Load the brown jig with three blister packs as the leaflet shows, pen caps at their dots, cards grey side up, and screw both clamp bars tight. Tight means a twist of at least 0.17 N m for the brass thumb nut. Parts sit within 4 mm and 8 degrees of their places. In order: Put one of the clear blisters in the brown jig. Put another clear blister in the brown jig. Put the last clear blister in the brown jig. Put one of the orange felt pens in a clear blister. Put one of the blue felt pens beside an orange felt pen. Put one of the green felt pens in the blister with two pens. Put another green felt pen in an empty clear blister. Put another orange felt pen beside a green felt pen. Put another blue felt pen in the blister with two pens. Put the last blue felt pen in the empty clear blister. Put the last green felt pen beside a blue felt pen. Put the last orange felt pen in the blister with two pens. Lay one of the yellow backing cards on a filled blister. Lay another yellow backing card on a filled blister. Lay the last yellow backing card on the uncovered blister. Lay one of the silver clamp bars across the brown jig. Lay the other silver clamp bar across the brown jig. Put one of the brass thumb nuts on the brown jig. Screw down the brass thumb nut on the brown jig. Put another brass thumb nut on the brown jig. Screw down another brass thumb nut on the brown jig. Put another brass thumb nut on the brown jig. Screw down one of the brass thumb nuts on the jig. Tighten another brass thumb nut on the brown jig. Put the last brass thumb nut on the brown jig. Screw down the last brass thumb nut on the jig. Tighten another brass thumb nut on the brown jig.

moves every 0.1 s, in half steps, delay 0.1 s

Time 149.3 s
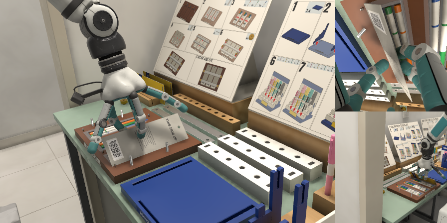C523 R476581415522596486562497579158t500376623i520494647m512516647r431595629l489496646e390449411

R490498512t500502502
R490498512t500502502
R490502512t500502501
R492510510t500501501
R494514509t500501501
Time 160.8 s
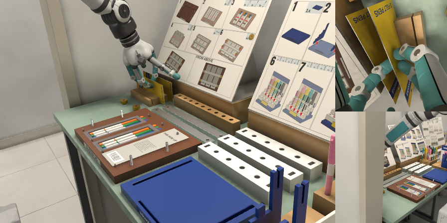C523 R479581510532593519426512567158t500374622i518495647m511515646r431595629l499500643e400461442

hold
R500490498
R500480498
R500472498
R497464495
R479448476502506502500
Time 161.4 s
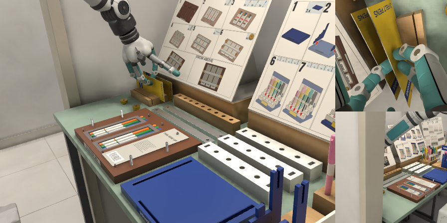C523 R479578510532593519426511567158t500373621i517495646m511515646r431595629l498500643e399460441

R461438451503516504500
R465450421503532505500t500501501i501501501m502499501
R481476400504546509500
R490490392504554509500m502498501
R492492391504556509500t500499499l502501498
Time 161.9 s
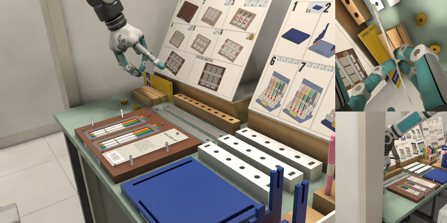C523 R473566495532594515442507581158t500374622i518495647m512515647r431595629l500500641e389452429

R490492390504558507500i499500499m499500499l503501498
R490494390504558507500l503501498
R490494394503558505500t500500501m498501499l503501498
R491494396503558504500i498499499m497501499
R491492396505558503500i498498499m496501499
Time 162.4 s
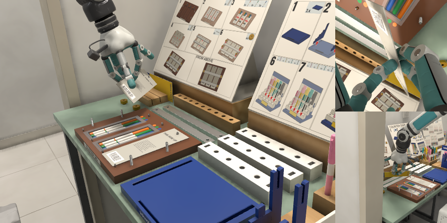C523 R470565469530595504486500599158t500373621i518495647m512515647r431595629l502501640e381447418

R491492398504558501500i497498499m496500499
R492496400502558502500i497497500m496500499
R491506406500556502500i496498500m496499499
R494530424499548504500i497498500
R497550447497536507500
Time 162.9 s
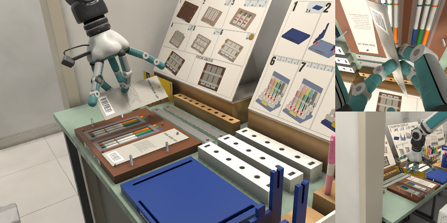C523 R467564439527596491543496590158t500374622i517494647m510515647r431595629l502501640e374445411

R498552472497520505500
R500538490
R498518498
hold
R500498498500500500500
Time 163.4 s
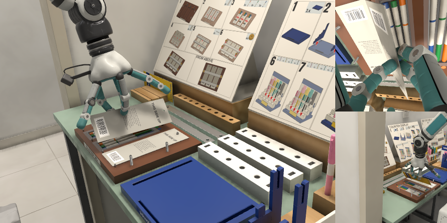C523 R466575432522597486558499581158t500374622i517494647m510515647r431595629l502501640e382447413

hold
R500502498
R498514498504496497500
R495526497507494494500
R495524497505496495500
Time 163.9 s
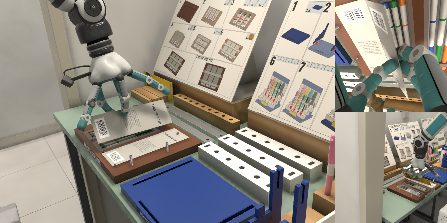C523 R466576432523596487557498582158t500374622i517494647m510515647r431595629l502501640e382447413

R497516496
R500508498
hold
hold
hold
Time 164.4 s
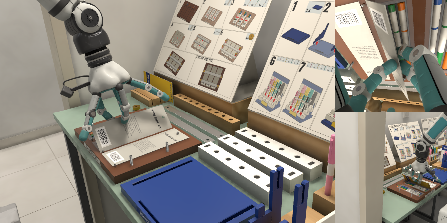C523 R466581432525596489556495583158t500374622i517494647m510515647r431595629l502501640e384447414

Ri503501500m502499500l495498503
hold
Ri503502500m503499500
Ri502500500m501500500l495499503
Rt500499499i500499499m499500500l495499503
Rl496499502
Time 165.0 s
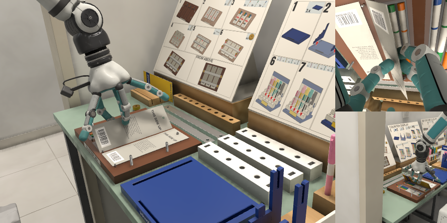C523 R466581432525596489556495583158t500374622i520495647m512514647r431595629l497499643e384447414

Rl497499501
Rt500501501m499500500l497499501
Rl497499501
Rl497499501
Rt500499499l497499501
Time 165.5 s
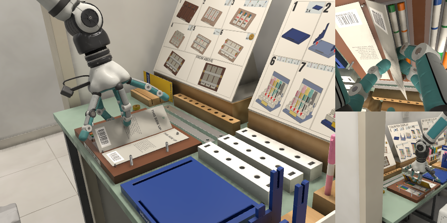C523 R466581432525596489556495583158t500374622i519494646m511514647r431595629l491497646e384447414

hold
R498498500t500499499
R497498505t500501501
R494500509
R492500510
R490500510t500499499
